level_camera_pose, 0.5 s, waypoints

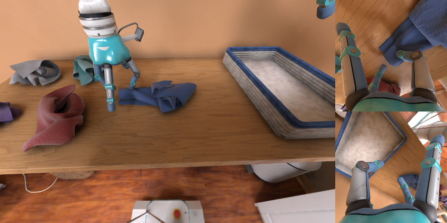R 250 26 214, 0 100 1, -100 0 -1, 47, tips 0 -30 123, 92 0 112, 0 30 123, -96 0 109. L -126 199 273, 1 100 0, 100 -1 6, 36, tips 0 25 123, 93 0 111, 0 -25 123, -96 0 109. Base. Head 0 48. Camera 233, 0 74 67, 100 0 0
R563507304500600501400500499047t500500500i500500500m500500500r500500500 L468550318501600500600499506036t500500500i500500500m500500500r500500500 B500500500 E500500

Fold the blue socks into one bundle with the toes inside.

R562507304500600501400500500047i504500496m500501500 L468555318501600500600499506036i503500498m500500501r499500500 B501500500
